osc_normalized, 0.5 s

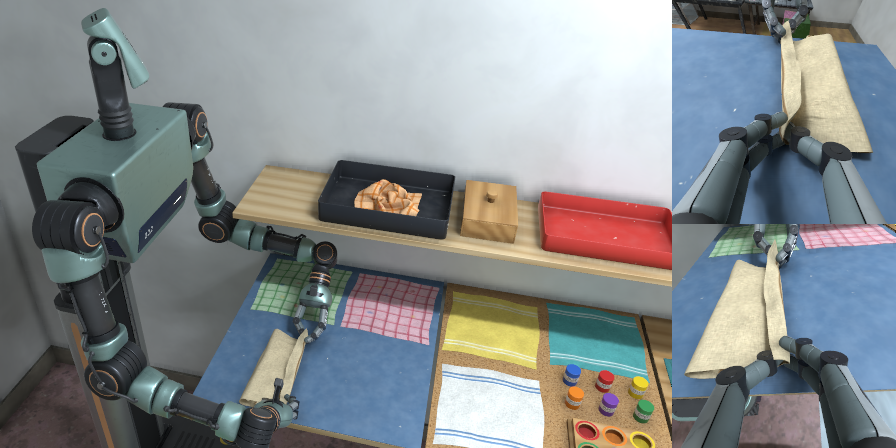R 437 -116 804, -2 80 -60, 100 1 -2, 0, tips 0 -5 146, 12 3 147, -12 6 148. L 429 108 804, -1 -80 -60, -100 -1 2, 0, tips 0 4 145, 12 -4 147, -12 -2 146. Base. Camera 759 -1010 1975, -19 80 -56, 97 24 2

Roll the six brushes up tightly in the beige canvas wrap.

[0.049, -0.001, -0.006, 0.000, -0.103, 0.002, 0.82, 0.000, -0.115, 0.028, 0.000, 0.109, 0.019, 0.000, 0.107, 0.019, 0.046, -0.001, -0.005, 0.000, -0.102, -0.002, 0.77, 0.000, 0.123, 0.025, 0.000, -0.109, 0.022, 0.000, -0.122, 0.021, 0.000, 0.000, 0.000]
